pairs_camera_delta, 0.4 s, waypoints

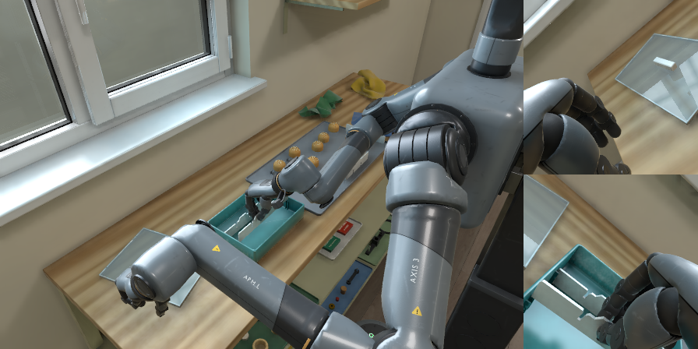R -11 114 1061, -5 78 62, -80 -40 44, 0, tips 17 40 123, 24 54 124, 6 54 124, -14 42 56. L -213 251 735, 1 81 59, 77 37 -52, 29, tips 17 -24 123, 26 -70 125, 6 -70 124, -13 -40 67. Base. Camera 801, -1 -81 -59

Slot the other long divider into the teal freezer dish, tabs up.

R: position x=+0 y=+16 z=+10 rotation rx=+0.2 ry=+0.1 rz=-0.2 thumb thumb_x=+3 thumb_y=+16 thumb_z=-6 index index_x=-1 index_y=-11 index_z=-4 middle middle_x=+0 middle_y=-7 middle_z=-4 ring ring_x=+0 ring_y=+0 ring_z=+1 | L: position x=+0 y=+0 z=+0 grip=+1 thumb thumb_x=+0 thumb_y=+0 thumb_z=+0 index index_x=+0 index_y=+0 index_z=-1 middle middle_x=+0 middle_y=+0 middle_z=+0 ring ring_x=+0 ring_y=+0 ring_z=+0 | base forward=+0 left=+0 turn_left=+0.0
